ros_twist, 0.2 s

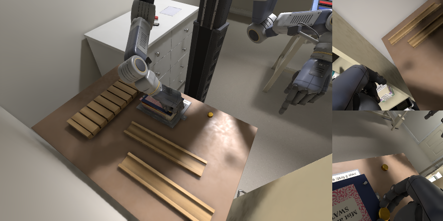R 421 152 69, -3 3 -100, -60 80 4, 18, tips 17 30 124, 24 62 126, 7 63 125, -10 40 61, -21 40 56. L 230 471 190, 0 -1 -100, -99 -11 0, 63, tips 15 7 124, 15 -99 126, 6 -44 74, -10 -40 66, -21 -39 59. Base. Camera 742 383 571, -48 -38 -79, -63 77 1

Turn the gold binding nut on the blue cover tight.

right_twist: {linear: {x: -0.002, y: 0.001, z: -0.002}, angular: {x: 0.00, y: -0.02, z: -1.61}}
right_gripper: {position: 0.003}
right_thumb: {thumb_x: 0.005, thumb_y: -0.005, thumb_z: -0.001}
right_index: {index_x: 0.000, index_y: 0.000, index_z: 0.000}
right_middle: {middle_x: 0.000, middle_y: 0.000, middle_z: 0.000}
right_ring: {ring_x: 0.000, ring_y: 0.000, ring_z: -0.009}
right_little: {little_x: -0.002, little_y: -0.002, little_z: -0.005}
left_twist: {linear: {x: 0.000, y: 0.000, z: 0.000}, angular: {x: 0.00, y: 0.00, z: 0.00}}
left_gripper: {position: 0.063}
left_thumb: {thumb_x: 0.000, thumb_y: 0.000, thumb_z: 0.000}
left_index: {index_x: 0.000, index_y: 0.000, index_z: 0.000}
left_middle: {middle_x: 0.000, middle_y: 0.000, middle_z: 0.000}
left_ring: {ring_x: 0.000, ring_y: 0.000, ring_z: 0.000}
left_little: {little_x: 0.000, little_y: 0.000, little_z: 0.000}
cmd_vel: {linear: {x: 0.000, y: 0.000}, angular: {z: 0.00}}
